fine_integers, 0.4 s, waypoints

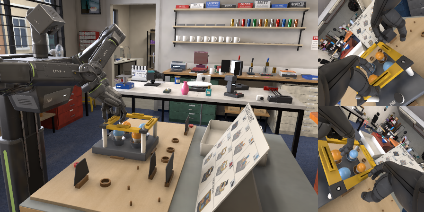R 478 -147 181, 2 1 -100, 90 44 2, 42, tips 13 12 104, 20 67 106, 5 66 105, -8 34 55, -18 33 48. L 427 -31 174, 3 2 -100, -100 1 -3, 42, tips 12 -12 104, 20 -67 106, 6 -67 105, -8 -34 55, -18 -33 50. Base. Camera 859 -964 476, -23 94 -26, 97 25 3
47849,-14720,18120,16600,26546,296,4209,1263,1182,10429,1963,6656,10558,498,6646,10503,-794,3415,5503,-1833,3323,4806,42734,-3086,17436,-21827,22110,-17,4241,1230,-1177,10411,1980,-6663,10564,583,-6693,10523,-804,-3356,5465,-1777,-3261,4953,0,0,0

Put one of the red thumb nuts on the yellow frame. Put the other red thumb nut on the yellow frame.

38560,-23223,15351,11508,29264,68,4209,1283,1100,10389,1962,6718,10474,496,6667,10497,-796,3423,5454,-1779,3325,4897,50262,5741,18110,-21913,22184,45,4240,1241,-1232,10413,1977,-6670,10562,579,-6699,10519,-804,-3355,5552,-1772,-3261,4984,-1,-7,-1
